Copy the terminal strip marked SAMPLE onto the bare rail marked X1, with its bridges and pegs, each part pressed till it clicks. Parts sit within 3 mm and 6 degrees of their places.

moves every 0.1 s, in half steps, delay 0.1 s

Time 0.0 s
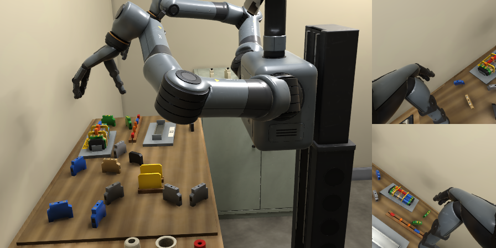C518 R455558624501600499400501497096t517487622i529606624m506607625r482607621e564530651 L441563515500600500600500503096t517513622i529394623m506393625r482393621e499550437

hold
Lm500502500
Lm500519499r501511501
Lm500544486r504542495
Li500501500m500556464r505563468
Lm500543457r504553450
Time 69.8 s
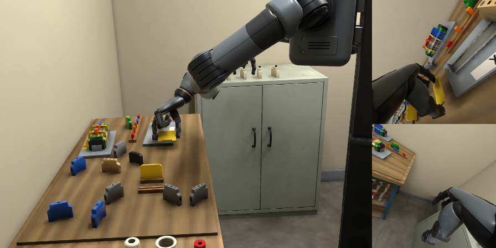C518 R568594702500600500408500538047t516503623i527589625m506544575r487540567e667556650 L480614569499592460599508515040t516493624i527418625m506455563r486457556e515548500

L491454410538500500500
L489466406538500500500
L491476406538498500500
L491482408538498500500e557432375
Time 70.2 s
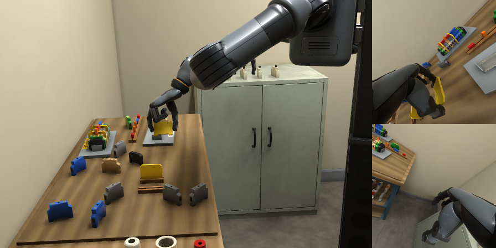C518 R568593701500600500408500538047t516503623i527589625m506544575r487540567e667556650 L478605551498599487599504516040t516493624i527418625m506455563r486457556e522539470

L491488410538500500500e563420389
L491492408538500500500e571416403
L491496406538498500500e573408419
L489498408540498500500
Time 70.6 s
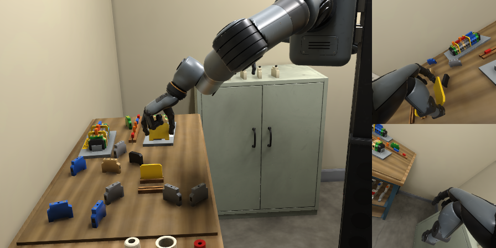C518 R568594702500600500408500538047t516503623i527589625m506544575r487540567e667556650 L476603533497599515598500517040t516493624i527418625m506455563r486457556e536521449

L489502408540500502500
L491506408540500502500
L495508420534500498500
L497512440526502498500
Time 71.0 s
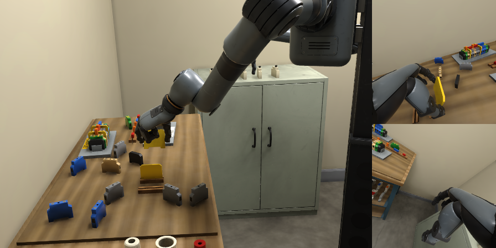C518 R568594702500600500408500538047t516503623i527589625m506544575r487540567e667556650 L473603514495591542598497518040t515493624i527418625m506455563r486457556e548506442

L496514456520502498500
L498516462518500498500
L496514460518500498500
L495520444522500500500
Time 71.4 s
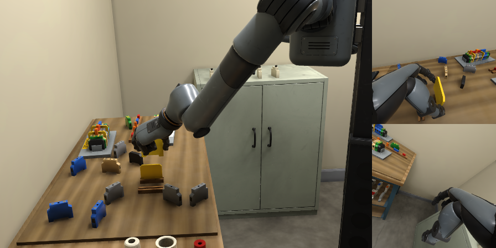C518 R568594702500600500408500538047t516503623i527589625m506544575r487540567e667556650 L473605506497583555599494515040t515493624i527418625m506455563r486457556e556514438

L491528426528498500500e602636487
L493540430528498502500e580622507
L494548456520500502500e544596520
L496552482510500502500e520572522
